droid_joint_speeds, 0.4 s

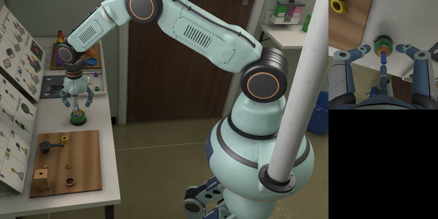R joints 8 58 72 1 43 61, 596 -88 72, 1 0 -100, 35 -94 1, 66, tips 0 -41 146, 36 20 146, -35 21 146. Torso joints 292. Base. Camera 142 754 835, 10 -77 -63, -97 -21 10

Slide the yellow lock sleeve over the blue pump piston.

[0.01, -0.43, 0.46, 0.24, -0.26, -0.46, 0.53, 0.000, 0.000, 0.000, 0.000, 0.000, 0.000, 0.000, 0.000, 0.000, 0.000, 0.000, 0.000, 0.000]
